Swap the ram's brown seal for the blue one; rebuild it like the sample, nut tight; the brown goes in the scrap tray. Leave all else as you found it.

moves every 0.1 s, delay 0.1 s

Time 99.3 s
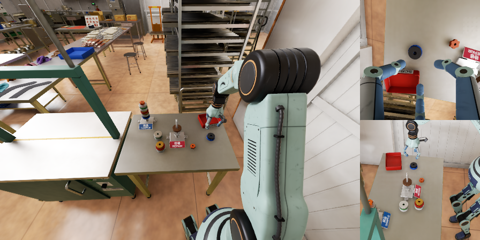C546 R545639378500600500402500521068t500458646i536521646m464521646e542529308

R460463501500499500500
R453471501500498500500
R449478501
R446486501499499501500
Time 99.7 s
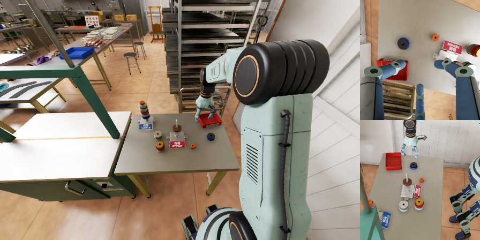C546 R524623379501600500402501518068t500458646i536521646m464521646e534524301

R445492500499499501500
R444498501
R445503501500499500500
R455511500
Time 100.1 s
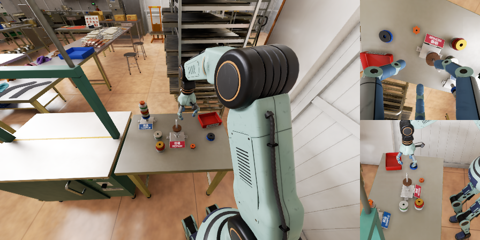C546 R503621379501600499402501517068t500458646i536521646m464521646e527527302

R467519500500499501500
R483531500
R495541500500499501500
R500547500
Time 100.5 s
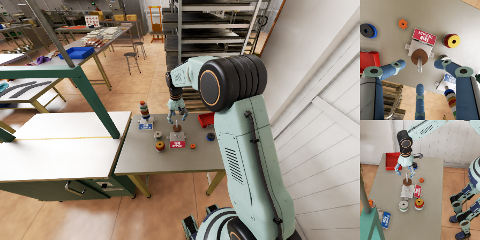C546 R491634380501600499401501516068t500458646i536521646m464521646e520533308

R501548500501499500500
R501537500501499500500
R500523499
R500511499
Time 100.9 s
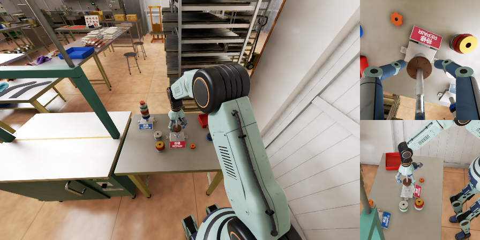C546 R491649380501600500401501515068t500458646i536521646m464521646e518538312

R500503500
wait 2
R500501500t500505500i496498500m504498500
Rt500509500
R500501500t500504500i496498500
